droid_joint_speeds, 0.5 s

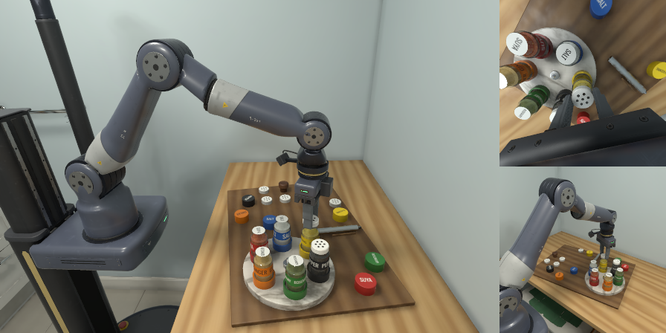R joints 5 49 61 0 69 17, 620 -49 140, 1 0 -100, 38 93 0, 37. Torso joints 571. Base. Camera 550 -625 556, -11 90 -43, 99 9 -6

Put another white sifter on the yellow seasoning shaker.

[0.00, 0.07, 0.04, 0.00, -0.11, 0.00, 0.78, 0.000, 0.000, 0.000, 0.000]
